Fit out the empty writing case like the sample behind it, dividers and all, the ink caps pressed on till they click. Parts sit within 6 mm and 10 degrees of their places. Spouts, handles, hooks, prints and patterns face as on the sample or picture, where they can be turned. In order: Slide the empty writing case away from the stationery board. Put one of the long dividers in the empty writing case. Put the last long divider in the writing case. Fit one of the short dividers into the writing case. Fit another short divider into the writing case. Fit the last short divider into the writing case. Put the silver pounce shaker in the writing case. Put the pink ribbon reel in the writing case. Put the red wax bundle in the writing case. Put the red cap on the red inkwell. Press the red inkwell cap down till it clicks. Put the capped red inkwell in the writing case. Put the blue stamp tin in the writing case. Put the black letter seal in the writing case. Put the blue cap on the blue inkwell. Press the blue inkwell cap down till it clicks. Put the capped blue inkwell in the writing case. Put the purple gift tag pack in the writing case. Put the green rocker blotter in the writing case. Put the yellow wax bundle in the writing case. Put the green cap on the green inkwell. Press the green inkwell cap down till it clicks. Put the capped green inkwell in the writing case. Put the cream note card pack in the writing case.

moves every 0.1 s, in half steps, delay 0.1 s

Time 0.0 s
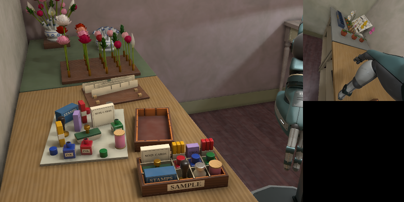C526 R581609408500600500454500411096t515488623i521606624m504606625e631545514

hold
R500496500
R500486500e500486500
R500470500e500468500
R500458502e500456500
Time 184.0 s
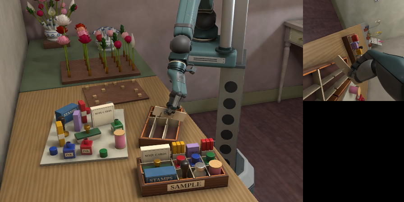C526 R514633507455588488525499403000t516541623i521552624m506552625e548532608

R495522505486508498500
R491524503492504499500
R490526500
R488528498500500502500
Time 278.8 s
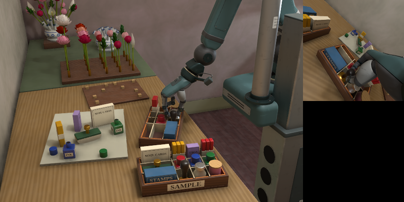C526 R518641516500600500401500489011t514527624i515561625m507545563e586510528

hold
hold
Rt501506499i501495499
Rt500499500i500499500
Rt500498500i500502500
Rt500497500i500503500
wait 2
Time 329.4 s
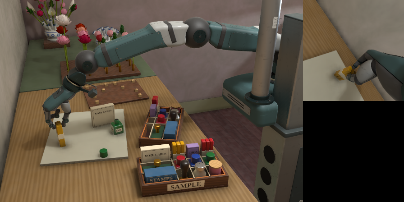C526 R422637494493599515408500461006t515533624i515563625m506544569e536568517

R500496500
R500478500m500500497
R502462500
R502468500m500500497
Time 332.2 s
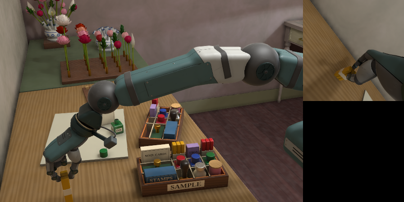C526 R445631418494599516405500468006t515533624i515563625m506545562e561566432

hold
hold
R515496524500502500500 B500500500
R529494551502506500500
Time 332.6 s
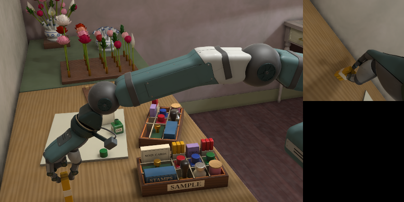C526 R446631420495599516405500469006t515533624i515563625m506545562e562563433

R541490575502508500500
R547490588502510500500
R551490595502512500500
R552490599502512500500
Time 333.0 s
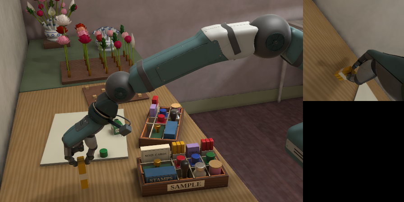C526 R456630438495598518403499476006t515533624i515563625m506545562e568547440

R552490601502512500500
R552490601502514500500
R552490599502514500500
R552490599502514498500
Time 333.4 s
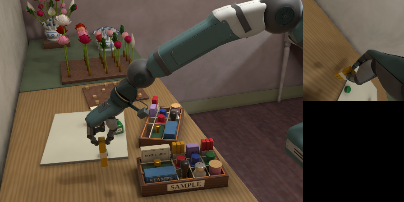C526 R467628458496598519401499485006t515533624i515563625m506545562e576537448

R552490601502514498500
R552490601502514498500
R552490601502514500500
R552490601502514500500
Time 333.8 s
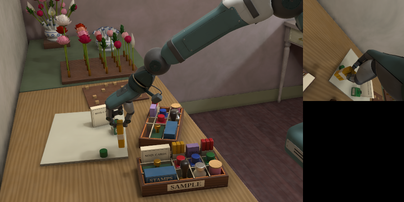C526 R478626479498598521400499496006t515533624i515563625m506545562e582531455

R552490601502516500500
R552490601502516498500
R552492601502516498500
R552492599502516500500
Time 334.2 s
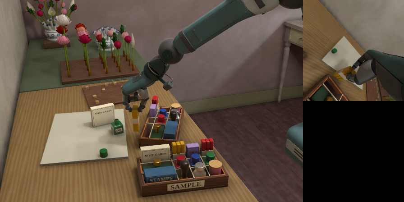C526 R489624500501597523400499508006t515533624i515563625m506545562e588527462

R547492590504514501500
R541494577502512498500
R526506554502508498500
R516518531
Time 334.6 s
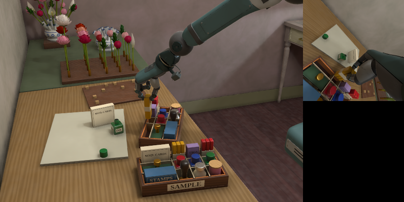C526 R497623516503597524401499517006t515533624i515563625m506545562e592526467

R506516513
hold
R502500502
hold
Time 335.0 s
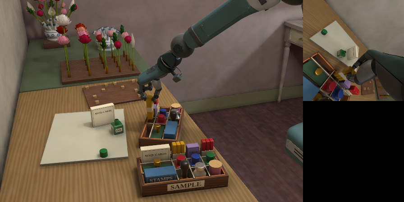C526 R498626517504597525401499517006t515533624i515563625m506545562e591527468

Rt501508498
R502502500t501506498i501493498
R504506501502500500500
R504510501t501505498i501494498m500500501
R502512500i501495499
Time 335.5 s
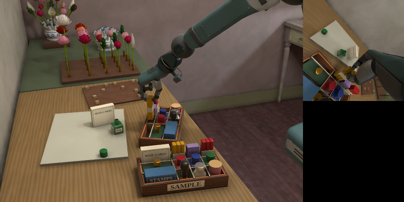C526 R498626517503597525401499517007t516532624i515563625m506545562e591527468

R500512498500500500500t500505499m500500502
R500510498t500504499i500496499
R500510500
R500510500m500500501
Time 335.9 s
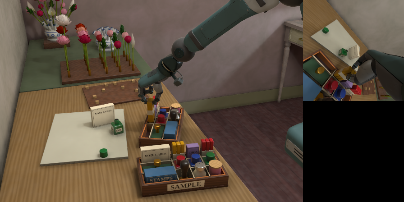C526 R499629517503597525401499517007t516532624i515563625m506545564e590528469

R500510500
R502510502m500500501
R502510502
R501512504
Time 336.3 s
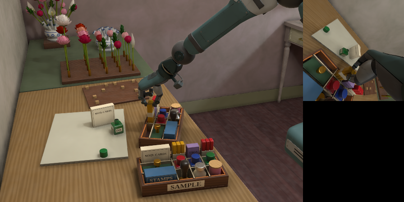C526 R499631518503597525401499517007t516532624i515563625m506545565e589529469

R501512504
R501510504
R500508502
R500510502
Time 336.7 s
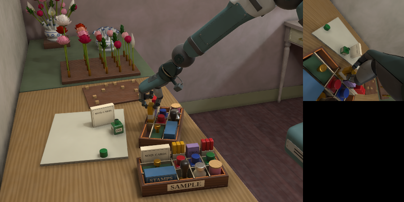C526 R499634518504597525401499517007t516532624i515563625m506545565e588530470

R502512502
R502512502500500500500
R502510502
R500508502
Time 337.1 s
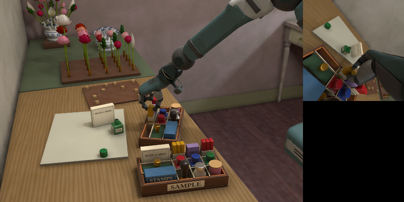C526 R499636519504597525401499517007t516532624i515563625m506545565e588532471

R500506502
hold
hold
hold
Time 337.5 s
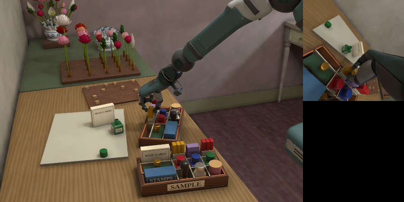C526 R499638519504597526402499517007t515532624i515563625m506545565e587532471

Rt500502500i500498500
Rt501500500i500499500
Rt500498500i500502500
Rt500497500i500503500
hold
Ri500501500
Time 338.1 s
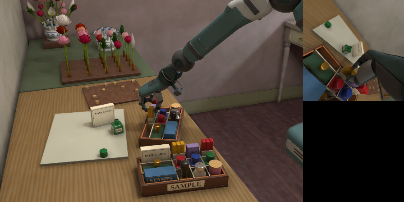C526 R499638519504597526402499517011t515530624i515566625m506545565e587532471

Rt500498500m500500502
Rt500498500m500498504
R499486496t500493500i500506500m500500503
R493464491498500500500t500493500m500500502
R476462474494500501500m500500502
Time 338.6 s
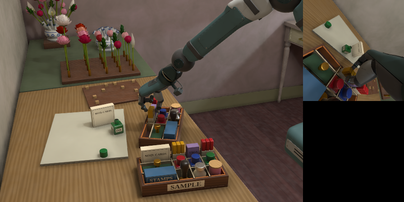C526 R498636519504597525401499517017t515525624i515569625m506544568e588531470

R451484448490502502500m500500505
R431502431487502504500m500500505
R424508424487500504500
R425506422487500504500
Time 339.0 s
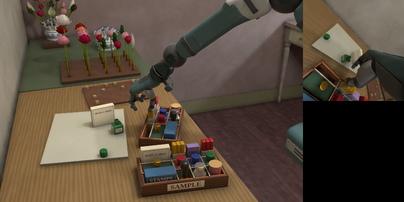C526 R487632507502598518402499518022t515521624i515573625m506544573e583534466

R425508420486502502500
R425510420486502502500
R425510420486502502500
R432512427488504502500
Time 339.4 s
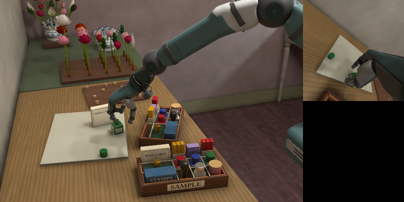C526 R471634490501600508402499519022t515521624i515573625m506544574e574543461

R444522439490504502500
R462532458491504503500
R483538479
R497532495
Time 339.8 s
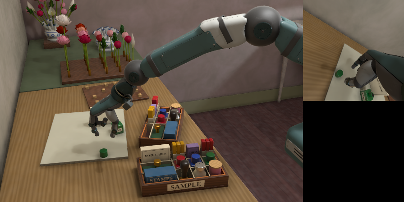C526 R460640479500600500402500522022t515521624i515573625m506544574e568552458

hold
hold
hold
R500500500
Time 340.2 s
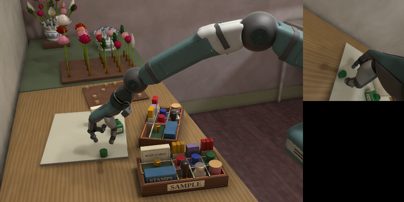C526 R460643479500600500402500522022t515521624i515573625m506544574e567553458

R499508496
R498522488
R498530488500498500500
R499532492
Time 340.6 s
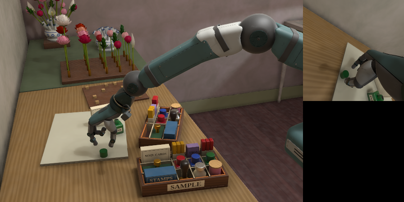C526 R460647477500600500402500522022t515521624i515573625m506544574e566555457

R501528496
R500522498
R500514498
hold
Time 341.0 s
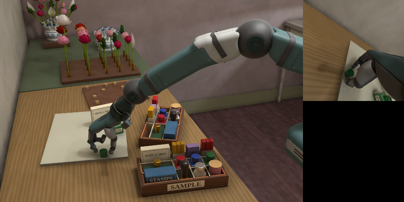C526 R460652476500600500402500521022t515521624i515573625m506544574e565558457

R500502500
Rt500505500i500495500
hold
Ri500495500
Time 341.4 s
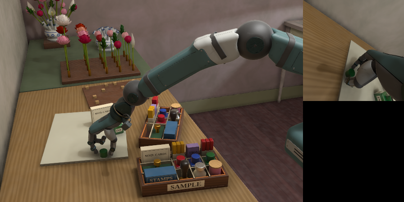C526 R459652476500600500402500521017t515524624i515569625m506544574e565558457

Rt500504500i500495500
Ri500495500
Rt500503500i500495500
Rt500501500i500498500
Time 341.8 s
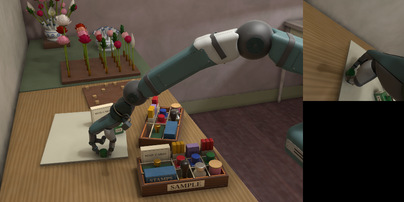C526 R459652476500600500402500521013t515527624i515565626m506544574e565558457

Rt500505499i500495498m500500499
Rt500509498i501491497m500500497
Rt501510497i502490497
Rt501511497m500500497
Rm500500497
